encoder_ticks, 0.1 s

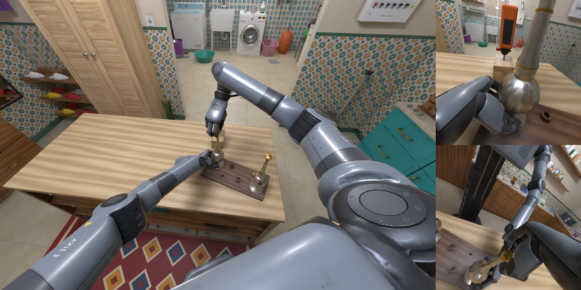R joints 55 46 -39 73 104 -103 -92, 578 -205 269, 1 1 -100, -61 79 0, 28, tips 16 24 123, 26 69 125, 6 69 124, -13 40 66. L joints 55 -4 -77 34 96 -14 22, 582 -198 27, -25 -64 -73, -95 29 7, 25, tips 22 -18 124, 26 -74 124, 6 -44 69, -13 -42 61. Torso joints 785. Base. Camera 119 -25 741, 61 -24 -75, -37 -93 0
2679,2569,1601,2878,3228,872,998,28,16,24,123,26,69,125,6,69,124,-13,40,66,2672,2004,1168,2429,3135,1893,2295,25,22,-18,124,26,-74,124,6,-44,69,-13,-42,61,785,0,0,2048

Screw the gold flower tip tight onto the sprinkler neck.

2689,2559,1596,2855,3224,865,992,28,16,24,123,25,68,125,6,69,124,-13,41,66,2668,1944,1268,2318,3173,1846,2149,10,18,-27,122,26,-67,124,6,-44,69,-13,-42,61,784,0,0,2048
